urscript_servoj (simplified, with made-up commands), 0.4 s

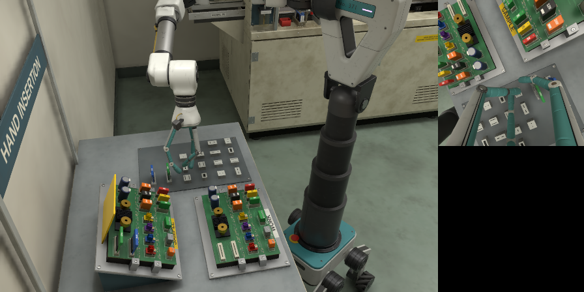R joints 87 59 -110 103 -97 54 -48, 506 -204 83, 18 20 -96, 8 -98 -18, 35, tips 0 19 187, 23 13 199, -23 13 200. Torso joints 486. Base. Camera 1062 547 892, -53 -58 -61, -74 68 -1
servoj([1.5212, 1.0261, -1.9138, 1.7976, -1.6869, 0.9340, -0.8351])
rq_move(204)
set_thumb([0.000, 0.019, 0.187])
set_index([0.023, 0.013, 0.199])
set_middle([-0.023, 0.013, 0.200])
set_torso([0.486])
set_base([0.000, 0.000, 0.0000])

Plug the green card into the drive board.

servoj([1.5670, 1.0039, -1.9488, 1.7457, -1.6347, 0.9963, -0.3586])
set_thumb([0.000, 0.018, 0.187])
set_middle([-0.023, 0.014, 0.200])
set_torso([0.482])
